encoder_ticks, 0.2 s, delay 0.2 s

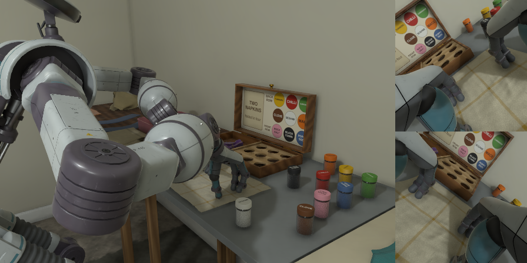R joints -17 74 33 137 46 -57 43, 505 -411 20, 0 0 -100, 100 4 0, 50, tips 21 23 153, 30 92 155, 6 94 154. L joints 112 5 -101 117 41 -92 103, 521 -245 20, 0 0 -100, -98 21 0, 51, tips 21 -22 153, 30 -94 154, 6 -94 154. Torso joints 377. Base. Camera -131 -1148 497, 56 78 -28, 81 -59 -4
1852,2893,2419,3606,2574,1402,2538,50,21,23,153,30,92,155,6,94,154,3327,2101,901,3375,2510,1003,3221,51,21,-22,153,30,-94,154,6,-94,154,377,0,0,2048

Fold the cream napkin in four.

1852,2898,2413,3603,2575,1402,2540,26,22,39,151,30,83,153,6,88,154,3325,2101,897,3373,2507,1005,3221,21,23,-43,150,30,-80,152,6,-86,153,377,0,0,2048
